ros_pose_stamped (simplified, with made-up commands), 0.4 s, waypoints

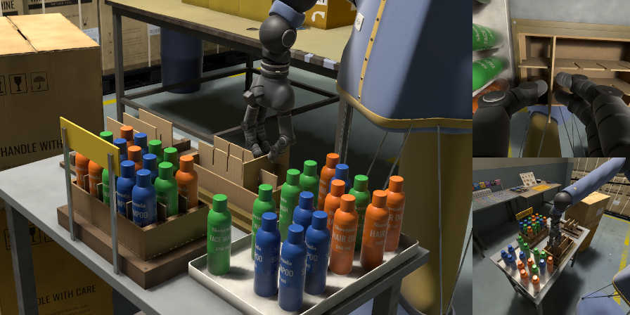R 535 382 146, 2 -4 -100, 49 -87 4, 11, tips 0 -18 176, 15 16 178, -15 16 178. Base. Camera 917 1640 706, -22 -89 -40, -97 23 3
pose: {position: {x: 0.5351, y: 0.3815, z: 0.1457}, orientation: {x: 0.967, y: 0.253, z: 0.003, w: 0.022}}
gripper: {position: 0.0115}
thumb: {thumb_x: 0.0000, thumb_y: -0.0177, thumb_z: 0.1761}
index: {index_x: 0.0152, index_y: 0.0162, index_z: 0.1779}
middle: {middle_x: -0.0152, middle_y: 0.0164, middle_z: 0.1779}
base: {forward: 0.0000, left: 0.0000, turn_left: 0.000}

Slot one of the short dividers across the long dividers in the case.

pose: {position: {x: 0.5356, y: 0.3795, z: 0.1594}, orientation: {x: 0.966, y: 0.258, z: -0.001, w: 0.002}}
gripper: {position: 0.0122}
thumb: {thumb_x: 0.0000, thumb_y: -0.0165, thumb_z: 0.1760}
index: {index_x: 0.0152, index_y: 0.0164, index_z: 0.1778}
middle: {middle_x: -0.0152, middle_y: 0.0167, middle_z: 0.1779}
